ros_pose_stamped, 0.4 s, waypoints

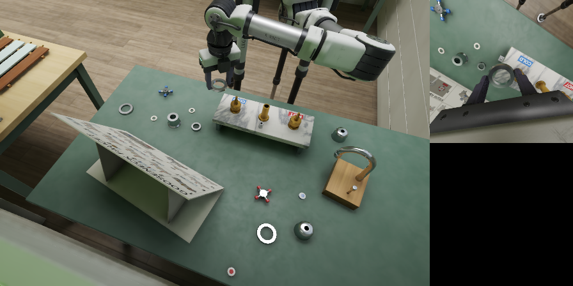R 461 -284 177, -1 -1 -100, -30 95 -1, 57. Base. Camera 1040 -330 719, -54 3 -84, 6 100 0
pose: {position: {x: 0.4612, y: -0.2842, z: 0.1770}, orientation: {x: 0.154, y: -0.988, z: 0.006, w: 0.004}}
gripper: {position: 0.0569}
base: {forward: 0.0000, left: 0.0000, turn_left: 0.000}

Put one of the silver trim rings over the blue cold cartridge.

pose: {position: {x: 0.4951, y: -0.2274, z: 0.1516}, orientation: {x: 0.159, y: -0.987, z: 0.000, w: 0.001}}
gripper: {position: 0.0470}
base: {forward: 0.0001, left: 0.0001, turn_left: 0.000}
